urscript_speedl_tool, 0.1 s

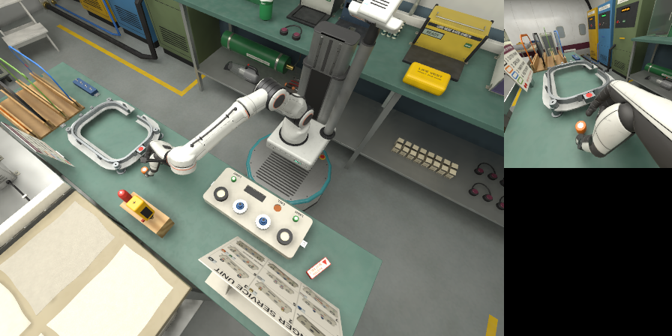R -442 888 513, -62 77 -17, -27 0 96, 30, tips 21 30 176, 21 102 178, 9 62 105, -14 57 94, -30 55 85. Base. Camera 926, 1 87 49, 100 -1 0

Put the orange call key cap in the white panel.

speedl(in_tool([-0.003, 0.000, 0.044, 0.00, 0.00, 0.00]), a=5)
rq_move(198)
set_thumb([0.000, 0.000, 0.000])
set_index([0.000, 0.000, 0.000])
set_middle([0.000, 0.000, 0.000])
set_ring([0.000, 0.000, 0.000])
set_little([0.000, 0.000, 0.000])
set_base([0.000, 0.000, 0.00])
